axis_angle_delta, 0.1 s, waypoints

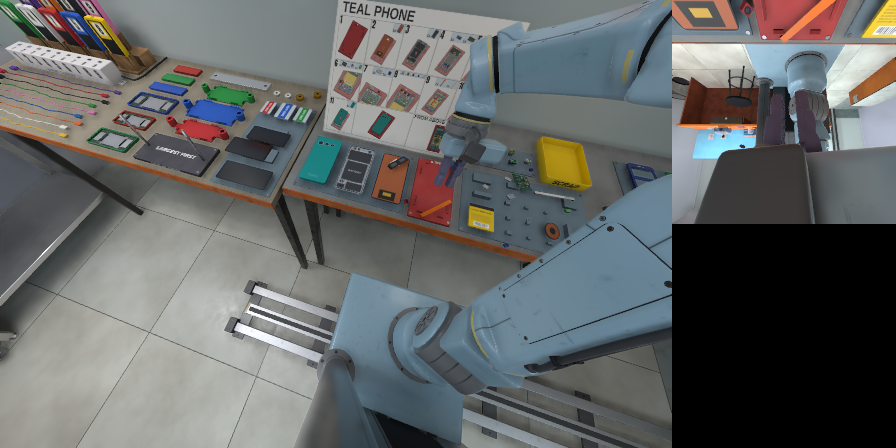R 345 87 944, -44 0 -90, 20 -98 -10, 12. Base. Camera 0 205 1310, 44 14 -89, 31 -95 0

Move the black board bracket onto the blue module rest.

position: 0.1 -0.1 0.0; rotation: -0.33 -0.88 -0.35 0.8
base: 0.0 2.4 0.0
